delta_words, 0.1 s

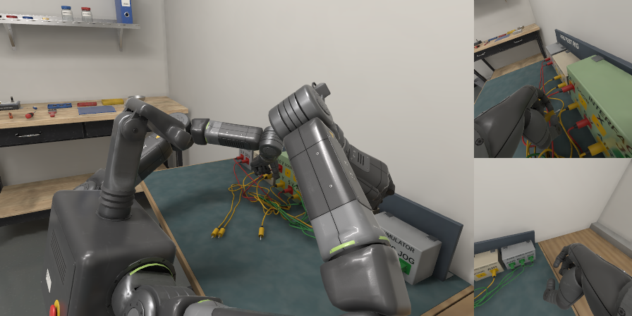R 225 261 498, 15 88 45, 95 0 -31, 13, tips 17 27 106, 18 67 108, 6 44 75, -10 40 67, -21 39 60. L 135 443 982, 32 93 17, 47 0 -88, 1, tips 20 -37 106, 18 -61 108, 6 -45 62, -10 -43 56, -22 -42 51. Base. Camera 531, 1 35 94, 100 -2 0

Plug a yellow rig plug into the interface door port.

R right 0 open 1t500500500i499500500m500500499r500500500l500500500 L right 15 down 7 away 9 ccw 1 close 1t501489493i502510495m500500500r500500500l501501501 B500500500
